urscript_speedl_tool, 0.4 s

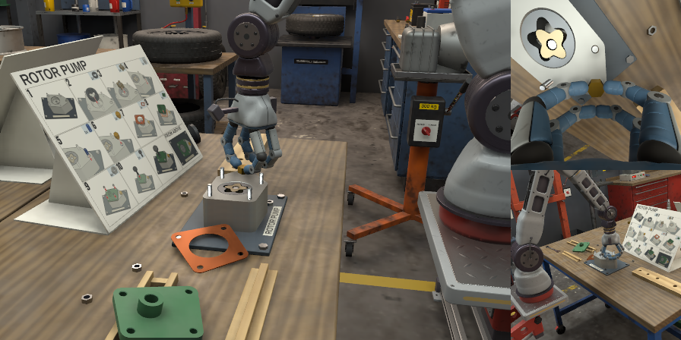R -6 338 925, -2 100 1, -60 -2 80, 19, tips 19 -17 131, 18 18 132, -18 6 127, -18 -7 127. Base. Camera 405, 0 34 94, 100 -1 0

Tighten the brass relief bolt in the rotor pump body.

speedl(in_tool([-0.001, -0.001, -0.003, 0.00, 0.00, 0.00]), a=5)
rq_move(209)
set_thumb([0.001, -0.010, 0.005])
set_index([0.000, 0.020, 0.006])
set_middle([0.000, 0.008, 0.003])
set_ring([0.000, -0.008, 0.003])
set_base([0.000, 0.000, -0.002])
